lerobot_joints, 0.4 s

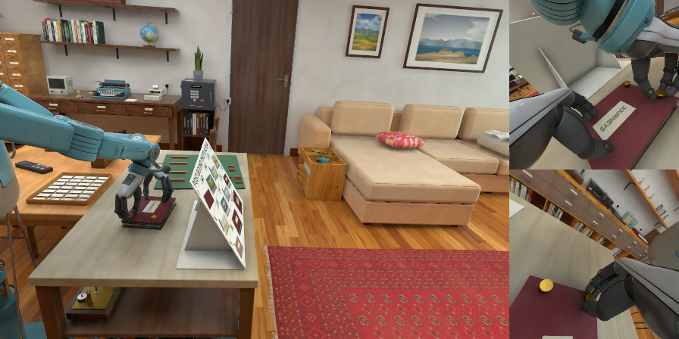R joints 72 -2 -95 41 86 -106 -166, 445 -102 843, 0 0 -100, -84 -54 0, 14, tips 15 31 124, 24 60 125, 7 60 126. L joints 49 2 -36 49 63 -58 -30, 552 -7 842, -21 -27 -94, -67 74 -7, 54, tips 18 -14 124, 21 -83 125, 5 -82 125. Torso joints 359. Base. Camera 293 -1109 1388, 49 79 -36, 86 -51 6
{"right_j1.pos": 71.9, "right_j2.pos": -1.8, "right_j3.pos": -94.8, "right_j4.pos": 41.4, "right_j5.pos": 86.0, "right_j6.pos": -106.4, "right_j7.pos": -166.2, "right_grip.pos": 15, "right_thumb_x.pos": 15.3, "right_thumb_y.pos": 30.6, "right_thumb_z.pos": 124.2, "right_index_x.pos": 23.7, "right_index_y.pos": 60.1, "right_index_z.pos": 125.1, "right_middle_x.pos": 6.9, "right_middle_y.pos": 59.9, "right_middle_z.pos": 126.0, "left_j1.pos": 49.1, "left_j2.pos": 2.4, "left_j3.pos": -36.1, "left_j4.pos": 48.6, "left_j5.pos": 62.6, "left_j6.pos": -57.8, "left_j7.pos": -29.7, "left_grip.pos": 57, "left_thumb_x.pos": 18.2, "left_thumb_y.pos": -13.5, "left_thumb_z.pos": 123.9, "left_index_x.pos": 21.2, "left_index_y.pos": -83.4, "left_index_z.pos": 125.5, "left_middle_x.pos": 4.8, "left_middle_y.pos": -82.5, "left_middle_z.pos": 124.9, "t1.pos": 358.5, "forward.pos": 0.0, "left.pos": 0.0, "turn_left.pos": 0.0}

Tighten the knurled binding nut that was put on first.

{"right_j1.pos": 69.7, "right_j2.pos": 1.5, "right_j3.pos": -85.8, "right_j4.pos": 37.7, "right_j5.pos": 91.6, "right_j6.pos": -103.6, "right_j7.pos": -147.0, "right_grip.pos": 8, "right_thumb_x.pos": 15.6, "right_thumb_y.pos": 36.5, "right_thumb_z.pos": 122.6, "right_index_x.pos": 23.7, "right_index_y.pos": 56.2, "right_index_z.pos": 125.1, "right_middle_x.pos": 5.9, "right_middle_y.pos": 57.1, "right_middle_z.pos": 124.1, "left_j1.pos": 49.0, "left_j2.pos": 2.2, "left_j3.pos": -36.1, "left_j4.pos": 47.6, "left_j5.pos": 62.7, "left_j6.pos": -57.6, "left_j7.pos": -30.5, "left_grip.pos": 61, "left_thumb_x.pos": 15.3, "left_thumb_y.pos": -10.0, "left_thumb_z.pos": 124.1, "left_index_x.pos": 21.1, "left_index_y.pos": -83.6, "left_index_z.pos": 125.5, "left_middle_x.pos": 4.5, "left_middle_y.pos": -83.3, "left_middle_z.pos": 124.9, "t1.pos": 358.3, "forward.pos": -0.1, "left.pos": -0.1, "turn_left.pos": 0.0}
